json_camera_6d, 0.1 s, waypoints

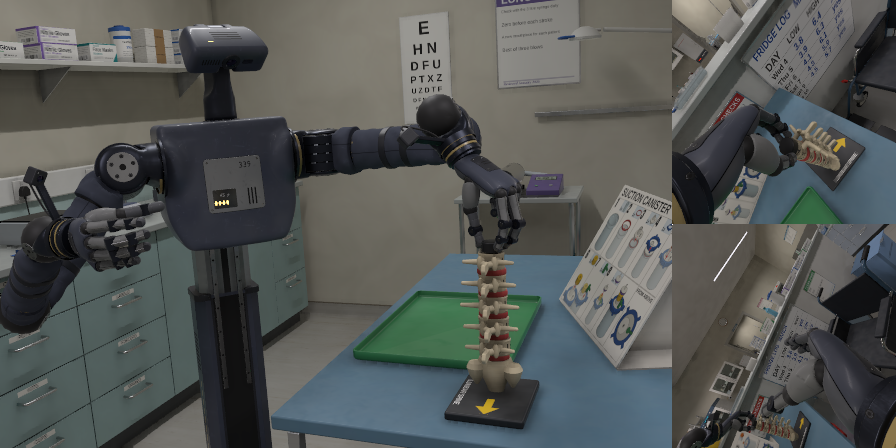R -265 -10 973, 97 -24 -3, 4 26 -97, 96, tips 15 -12 123, 21 106 124, 4 106 125, -13 107 122, -28 104 102. L 243 26 1082, 7 98 18, -68 -8 73, 23, tips 16 -28 125, 24 -66 125, 6 -65 125, -10 -40 61, -21 -39 55. Camera 492, -7 -98 -17
{"right": {"position": [-0.265, -0.010, 0.973], "rotation": [-0.242, -0.935, -0.258, 0.036, 0.257, -0.966], "gripper": 0.096, "thumb": [0.015, -0.012, 0.123], "index": [0.021, 0.106, 0.124], "middle": [0.004, 0.106, 0.125], "ring": [-0.013, 0.107, 0.122], "little": [-0.028, 0.104, 0.102]}, "left": {"position": [0.243, 0.026, 1.082], "rotation": [-0.733, 0.175, -0.657, -0.676, -0.082, 0.732], "gripper": 0.023, "thumb": [0.016, -0.028, 0.125], "index": [0.024, -0.066, 0.125], "middle": [0.006, -0.065, 0.125], "ring": [-0.010, -0.040, 0.061], "little": [-0.021, -0.039, 0.055]}}

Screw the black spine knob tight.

{"right": {"position": [-0.266, -0.009, 0.972], "rotation": [-0.242, -0.935, -0.260, 0.036, 0.259, -0.965], "gripper": 0.096, "thumb": [0.015, -0.012, 0.123], "index": [0.021, 0.106, 0.124], "middle": [0.004, 0.106, 0.125], "ring": [-0.013, 0.107, 0.122], "little": [-0.028, 0.104, 0.102]}, "left": {"position": [0.243, 0.025, 1.082], "rotation": [-0.881, 0.143, -0.452, -0.469, -0.120, 0.875], "gripper": 0.008, "thumb": [0.016, -0.040, 0.121], "index": [0.023, -0.060, 0.124], "middle": [0.006, -0.060, 0.123], "ring": [-0.010, -0.040, 0.059], "little": [-0.021, -0.039, 0.054]}}
